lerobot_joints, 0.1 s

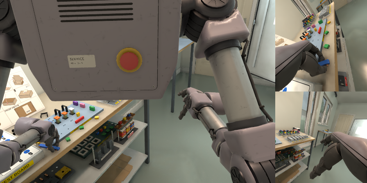R joints -46 11 139 17 -26 17, 316 -239 211, 45 38 -81, 89 -17 42, 96, tips 15 -12 123, 26 105 124, 5 106 125, -16 106 122, -40 102 103. L joints -33 16 109 10 -36 8, 292 344 15, 4 -1 -100, -100 1 -4, 12, tips 15 -27 124, 22 -63 126, 5 -43 74, -11 -40 66, -27 -37 60. Torso joints 641. Base. Camera -452 -76 655, 90 3 -44, 1 -100 -3
{"right_j1.pos": -45.8, "right_j2.pos": 11.4, "right_j3.pos": 138.7, "right_j4.pos": 17.2, "right_j5.pos": -25.9, "right_j6.pos": 17.0, "right_grip.pos": 100, "right_thumb_x.pos": 15.0, "right_thumb_y.pos": -12.1, "right_thumb_z.pos": 123.1, "right_index_x.pos": 25.9, "right_index_y.pos": 105.5, "right_index_z.pos": 124.4, "right_middle_x.pos": 5.0, "right_middle_y.pos": 106.4, "right_middle_z.pos": 125.3, "right_ring_x.pos": -16.1, "right_ring_y.pos": 106.2, "right_ring_z.pos": 121.7, "right_little_x.pos": -39.7, "right_little_y.pos": 102.0, "right_little_z.pos": 103.2, "left_j1.pos": -33.3, "left_j2.pos": 16.3, "left_j3.pos": 108.8, "left_j4.pos": 9.7, "left_j5.pos": -35.9, "left_j6.pos": 7.9, "left_grip.pos": 12, "left_thumb_x.pos": 14.9, "left_thumb_y.pos": -26.7, "left_thumb_z.pos": 124.3, "left_index_x.pos": 21.9, "left_index_y.pos": -63.1, "left_index_z.pos": 125.9, "left_middle_x.pos": 5.0, "left_middle_y.pos": -43.5, "left_middle_z.pos": 74.3, "left_ring_x.pos": -11.3, "left_ring_y.pos": -40.1, "left_ring_z.pos": 66.5, "left_little_x.pos": -27.0, "left_little_y.pos": -37.4, "left_little_z.pos": 59.7, "t1.pos": 641.2, "forward.pos": 0.0, "left.pos": 0.0, "turn_left.pos": 0.0}

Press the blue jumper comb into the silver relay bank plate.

{"right_j1.pos": -45.8, "right_j2.pos": 11.5, "right_j3.pos": 138.7, "right_j4.pos": 17.2, "right_j5.pos": -25.9, "right_j6.pos": 17.1, "right_grip.pos": 100, "right_thumb_x.pos": 15.0, "right_thumb_y.pos": -12.0, "right_thumb_z.pos": 123.1, "right_index_x.pos": 25.9, "right_index_y.pos": 105.4, "right_index_z.pos": 124.4, "right_middle_x.pos": 5.0, "right_middle_y.pos": 106.3, "right_middle_z.pos": 125.3, "right_ring_x.pos": -16.1, "right_ring_y.pos": 106.2, "right_ring_z.pos": 121.8, "right_little_x.pos": -39.7, "right_little_y.pos": 102.0, "right_little_z.pos": 103.2, "left_j1.pos": -33.2, "left_j2.pos": 16.2, "left_j3.pos": 108.5, "left_j4.pos": 9.6, "left_j5.pos": -35.6, "left_j6.pos": 7.8, "left_grip.pos": 5, "left_thumb_x.pos": 14.9, "left_thumb_y.pos": -31.2, "left_thumb_z.pos": 124.2, "left_index_x.pos": 20.9, "left_index_y.pos": -57.3, "left_index_z.pos": 125.9, "left_middle_x.pos": 5.0, "left_middle_y.pos": -43.5, "left_middle_z.pos": 75.1, "left_ring_x.pos": -11.3, "left_ring_y.pos": -40.8, "left_ring_z.pos": 66.1, "left_little_x.pos": -27.1, "left_little_y.pos": -37.7, "left_little_z.pos": 59.9, "t1.pos": 641.1, "forward.pos": 0.0, "left.pos": -0.1, "turn_left.pos": 0.0}
